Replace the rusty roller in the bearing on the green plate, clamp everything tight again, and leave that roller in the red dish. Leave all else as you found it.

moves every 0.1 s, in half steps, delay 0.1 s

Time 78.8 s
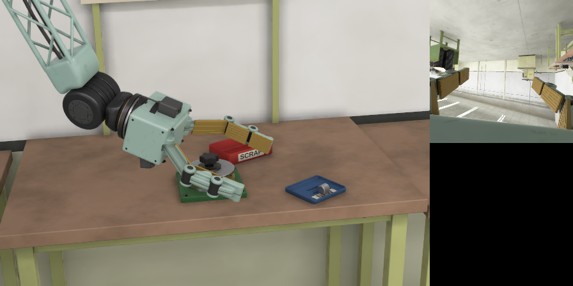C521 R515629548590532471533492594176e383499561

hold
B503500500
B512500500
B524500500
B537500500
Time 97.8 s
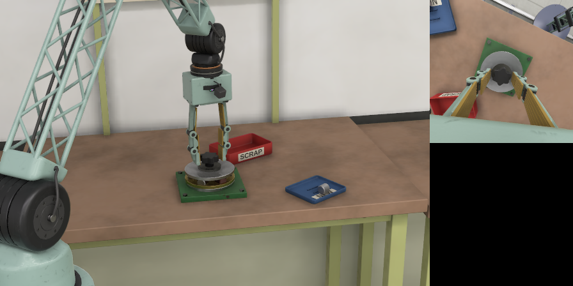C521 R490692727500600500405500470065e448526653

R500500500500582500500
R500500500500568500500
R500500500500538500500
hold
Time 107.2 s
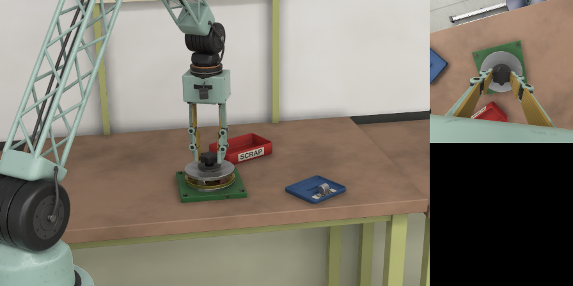C521 R489692727500600500402500521053e448526653

R502500501500418500500
R500500500500416500500
R500500500500414500500
R500500500500414500500
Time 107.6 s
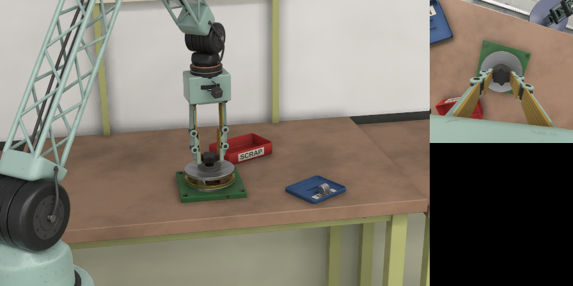C521 R489692727500600500406500467053e448526653

R500500500500414500500
R500500500500416500500
R500500500500416500500
R500500500500414500500
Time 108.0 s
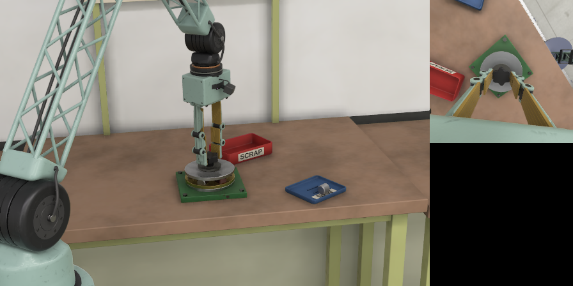C521 R489692727500600500443500418053e448526653

R500500500500414500500
R500500500500416500500
R500500500500416500500
R500500500500414500500
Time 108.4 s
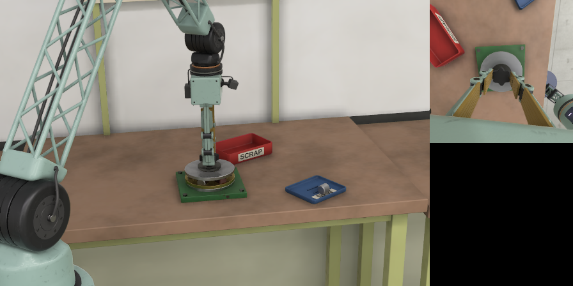C521 R489692727500600500495500400053e448526653

R500500500500416500500
R500500500500416500500
R500500500500416500500
R500500500500414500500
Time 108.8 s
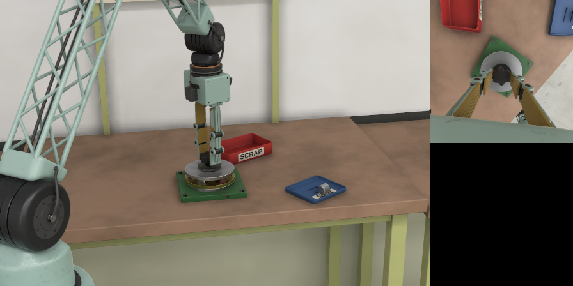C521 R489692727500600500560500420053e448526653

R500500500500414500500
R500500500500416500500
R501500498500416500500
R501500498500416500500
